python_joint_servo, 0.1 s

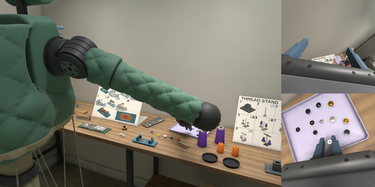R joints 32 62 -55 97 30 -57 -113, 783 -536 45, 53 -21 -82, -38 -92 0, 20. L joints 38 79 -19 111 -58 33 -12, 759 456 679, 71 -69 -13, -63 -71 33, 110. Torso joints 825. Base. Camera -615 -808 711, 87 39 -29, 41 -91 -1
right.servo_j([0.553, 1.077, -0.952, 1.689, 0.529, -0.990, -1.974])
right.gripper.move(0.020)
left.servo_j([0.662, 1.381, -0.324, 1.942, -1.012, 0.582, -0.206])
left.gripper.move(0.110)
torso.move(0.825)
base.move(0.000, 0.000, 0.000)

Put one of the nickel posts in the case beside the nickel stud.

right.servo_j([0.551, 1.075, -0.953, 1.682, 0.524, -0.985, -1.974])
